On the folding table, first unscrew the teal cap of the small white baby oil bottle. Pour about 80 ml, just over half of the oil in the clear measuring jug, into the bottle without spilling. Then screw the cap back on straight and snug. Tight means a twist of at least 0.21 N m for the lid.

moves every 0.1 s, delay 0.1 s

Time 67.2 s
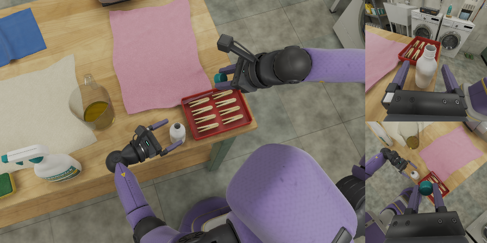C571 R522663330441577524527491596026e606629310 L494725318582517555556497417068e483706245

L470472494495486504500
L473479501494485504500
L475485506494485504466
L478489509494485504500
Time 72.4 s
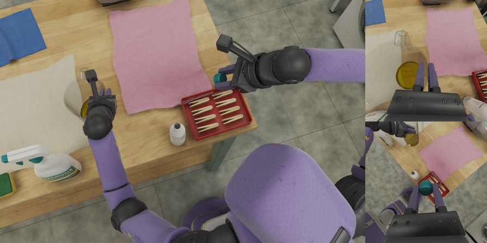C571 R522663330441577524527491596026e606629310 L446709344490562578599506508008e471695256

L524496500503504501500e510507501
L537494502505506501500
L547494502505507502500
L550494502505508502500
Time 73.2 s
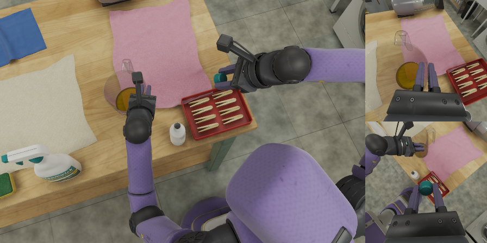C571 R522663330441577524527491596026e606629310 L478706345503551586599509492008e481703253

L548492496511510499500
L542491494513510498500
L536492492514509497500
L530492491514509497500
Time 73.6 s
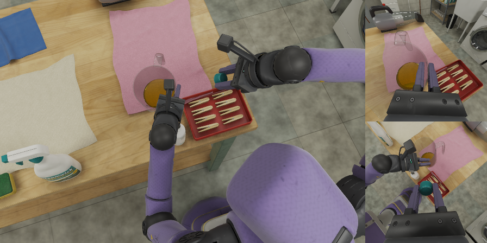C571 R522663330441577524527491596026e606629310 L496703345514539591598510481008e489708249

L526492490515508497500
L524493489515508497500
L523493489514507497500
L519493489514506497500
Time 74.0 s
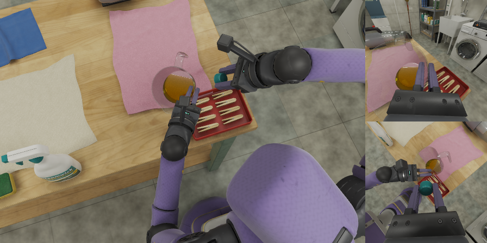C571 R522663330441577524527491596026e606629310 L511699341530513595594511469008e490710243

L515494488514506497500
L510496488513504497500
L506497488513503496500
L502498488513502495500
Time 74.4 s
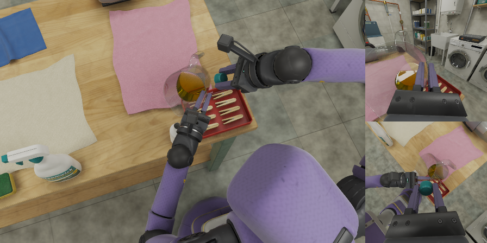C571 R522663330440577524527491596026e606629310 L518697337537491592592513464008e485708239

L497499488512501496500
L496499488512500496500
L496499489512500496500
L497499491510500497500
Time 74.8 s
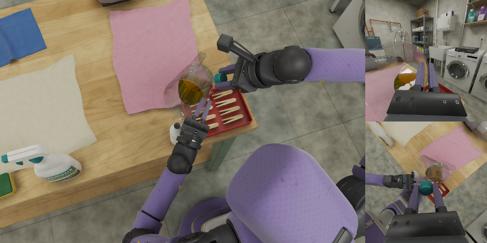C571 R522663330441577524527491596026e606629310 L517697332538471588593513465008e476703239

L498499493507500498500
L500499496504500499500
hold
hold
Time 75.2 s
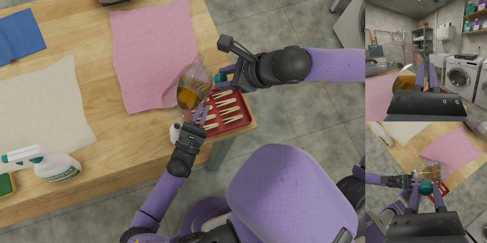C571 R522663330441577524527491596026e606629310 L516698329536461584593513466008e475703239

hold
L500498498502500500500
hold
L501499499
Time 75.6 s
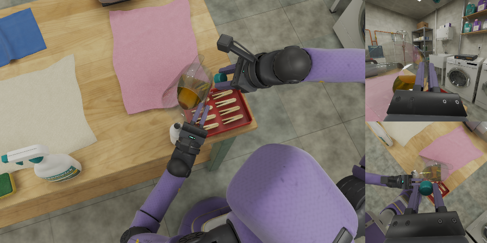C571 R522663330441577524527491596026e606629310 L516697329536460584593513466008e475703239

hold
hold
hold
hold
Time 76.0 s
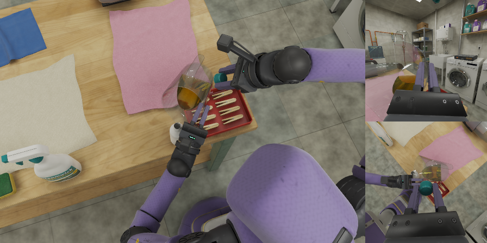C571 R522663330441577524527491596026e606629310 L516698329536460584593513466008e475703240

hold
hold
hold
hold
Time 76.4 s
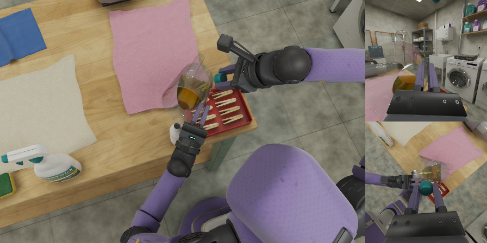C571 R522663330441577524527491596026e606629310 L516698329536460584593513466008e475703240

L500497497503500499500
L499496495505500498500
L498497495506500497500
L498498495507500497500
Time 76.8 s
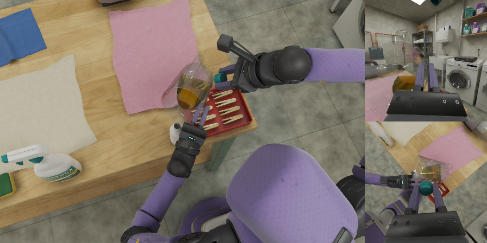C571 R522663330441577524527491596026e606629310 L516697328536457583593512466008e475703240

L499498495507500498500
L500498495506501499500
L501499496504501499500
L500499498503500499500
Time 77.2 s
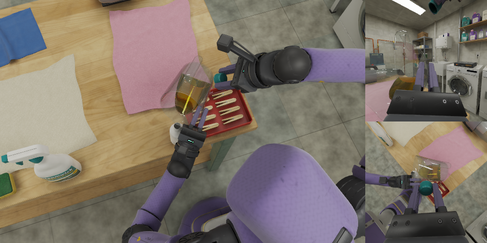C571 R522663330441577524527491596026e606629310 L515697326534448578594512467008e476703241

L500498498503499499500
L500498498503500499500
L500498497503500500500
L500497498503500500500
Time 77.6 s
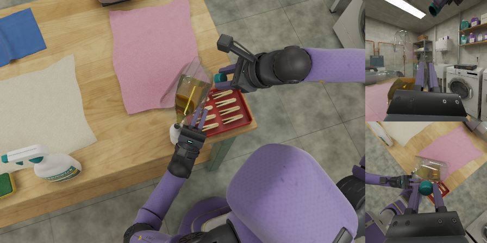C571 R522663330441577524527491596026e606629310 L515697326533445576594511467008e477704241

hold
hold
L501498498501500500500
L501498498502500500500
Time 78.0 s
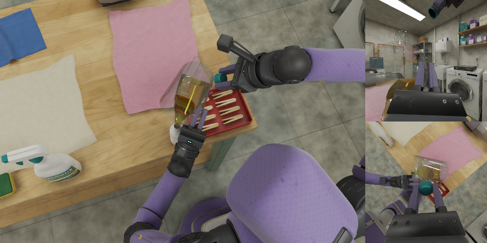C571 R522663330441577524527491596026e606629310 L515697325533443575594511467008e477704242

hold
L500498499502500500500
hold
L501498499502500499500
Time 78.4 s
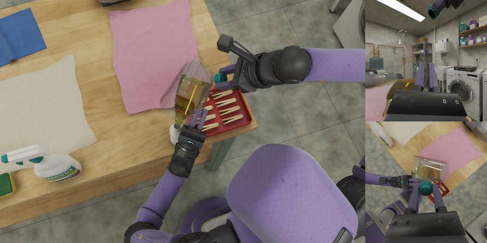C571 R522663330441577524527491596026e606629310 L515697325533442575594512468008e477704242

hold
hold
L500498498
L500498498502500500500
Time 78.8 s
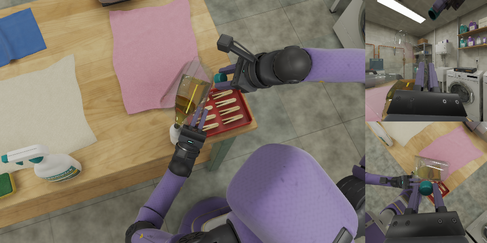C571 R522663330441577524527491596026e606629310 L515696325532441574594511468008e478704242

L500498498
L500498498502500500500
hold
L501498498502500500500
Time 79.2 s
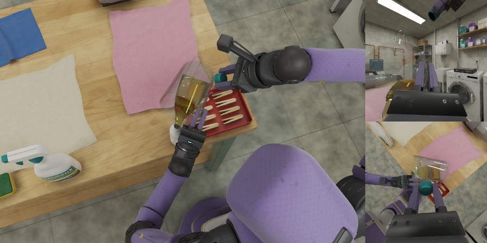C571 R522663330441577524527491596026e606629310 L515696325532440573594511468008e478704242

hold
L500498498502500500500
hold
hold
